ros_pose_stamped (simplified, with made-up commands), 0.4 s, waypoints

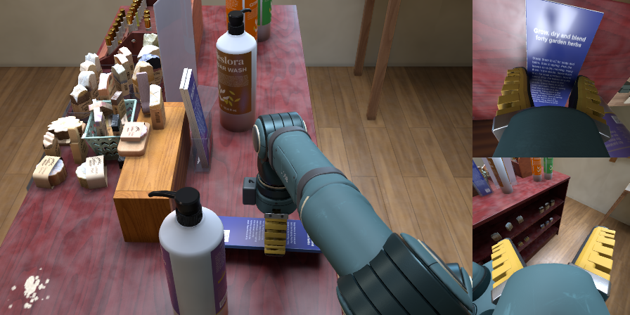R 383 -93 245, 59 73 -35, 81 -56 19, 87. L 126 446 48, -11 -2 -99, -98 -14 11, 63. Camera -420 376 700, 73 18 -66, 23 -97 -2
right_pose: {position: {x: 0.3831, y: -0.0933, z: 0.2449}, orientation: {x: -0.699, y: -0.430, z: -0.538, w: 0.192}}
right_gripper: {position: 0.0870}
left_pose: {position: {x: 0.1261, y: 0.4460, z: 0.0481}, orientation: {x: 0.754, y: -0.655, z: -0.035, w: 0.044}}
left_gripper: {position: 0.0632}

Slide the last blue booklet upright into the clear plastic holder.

right_pose: {position: {x: 0.3841, y: -0.0928, z: 0.2445}, orientation: {x: -0.700, y: -0.430, z: -0.537, w: 0.192}}
left_pose: {position: {x: 0.1634, y: 0.4625, z: 0.1009}, orientation: {x: 0.606, y: -0.761, z: -0.149, w: 0.180}}
left_gripper: {position: 0.0541}
